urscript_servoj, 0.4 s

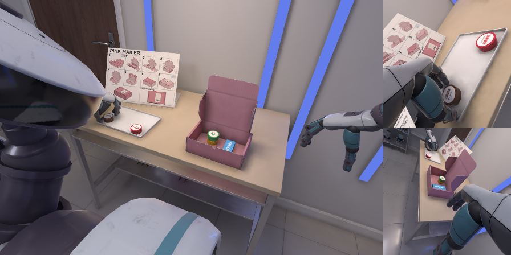R joints 81 71 -28 99 103 -83 -35, 676 -442 1007, -1 1 -100, 52 85 0, 110, tips 21 -8 153, 30 123 154, 6 123 155. L joints 92 76 -65 101 72 -48 -4, 756 492 836, 10 19 -98, -88 47 0, 66, tips 22 -14 154, 30 -101 155, 5 -101 154. Torso joints 352. Base. Camera 43 -249 1445, 76 30 -58, 39 -92 4
servoj([1.4142, 1.2341, -0.4965, 1.7358, 1.7927, -1.4509, -0.6144]) # right
rq_move(18) # right
set_thumb([0.021, -0.008, 0.153]) # right
set_index([0.030, 0.123, 0.154]) # right
set_middle([0.006, 0.123, 0.155]) # right
servoj([1.6028, 1.3197, -1.1376, 1.7582, 1.2523, -0.8450, -0.0719]) # left
rq_move(113) # left
set_thumb([0.022, -0.014, 0.154]) # left
set_index([0.030, -0.101, 0.155]) # left
set_middle([0.005, -0.101, 0.154]) # left
set_torso([0.352])
set_base([0.000, 0.000, 0.0000])

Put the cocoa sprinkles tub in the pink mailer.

servoj([1.4156, 1.2319, -0.4976, 1.7346, 1.7911, -1.4519, -0.6137]) # right
rq_move(20) # right
set_index([0.030, 0.122, 0.155]) # right
set_middle([0.006, 0.122, 0.155]) # right
servoj([1.5912, 1.3156, -1.1402, 1.7541, 1.2436, -0.8318, -0.0685]) # left
rq_move(116) # left
set_thumb([0.021, -0.016, 0.153]) # left
set_index([0.030, -0.100, 0.155]) # left
set_base([0.000, 0.000, -0.0002])
